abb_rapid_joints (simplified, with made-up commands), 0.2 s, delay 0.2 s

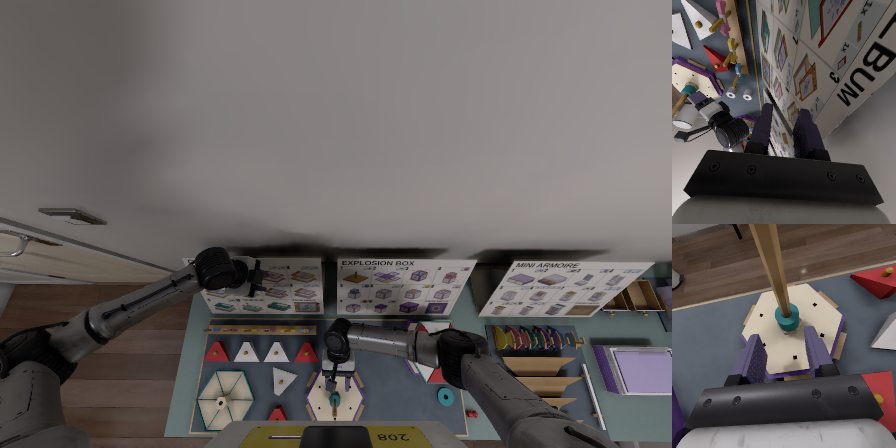R joints 15 13 -91 77 73 -79 66, 35 -4 103, -82 3 -58, 3 100 0, 48. L joints 21 56 -60 121 56 -67 -40, 319 217 280, -3 -30 -95, 100 -9 0, 28. Torso joints 701. Base. Head 0 69. Camera 216 0 994, 36 0 -93, 0 -100 0
T_ROB_R: MoveAbsJ [15.2,13.0,-91.0,76.9,72.6,-78.9,66.3], v10, fine, tool0;
T_ROB_R: g_MoveTo 48.1;
T_ROB_L: MoveAbsJ [20.8,55.6,-59.9,120.6,56.0,-67.5,-39.8], v10, fine, tool0;
T_ROB_L: g_MoveTo 28.3;
Set_torso [701.0];
Set_base [0.0,0.0,0.0];
Set_head [0.1,68.7];

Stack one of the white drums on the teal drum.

T_ROB_R: MoveAbsJ [12.2,20.8,-78.1,76.6,80.0,-67.4,68.2], v300, fine, tool0;
T_ROB_R: g_MoveTo 52.1;
T_ROB_L: MoveAbsJ [20.8,55.7,-59.9,120.7,56.1,-67.5,-39.8], v10, fine, tool0;
Set_base [0.0,-0.2,0.0];
